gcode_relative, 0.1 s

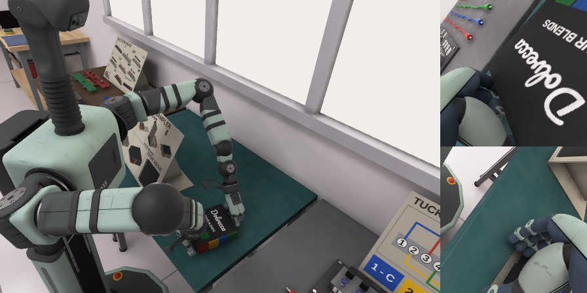R 344 1 883, 17 -9 -98, -58 79 -17, 58, tips 13 4 104, 18 75 106, 3 74 105, -10 75 102. L 473 140 865, -8 -6 -99, -61 79 0, 10, tips 14 -24 91, 15 -55 92, 5 -37 62, -8 -34 56. Base. Camera 486 -536 1689, -8 81 -59, 99 14 6

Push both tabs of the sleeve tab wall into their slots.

T1 G91 G1 X0.0 Y0.0 Z0.0 A0.0 B0.0 C0.0 S58.6
T1 M100 (ring) -0.4 0.1 1.0
T2 G91 G1 X0.0 Y0.0 Z0.0 A0.0 B0.0 C0.0 S9.4
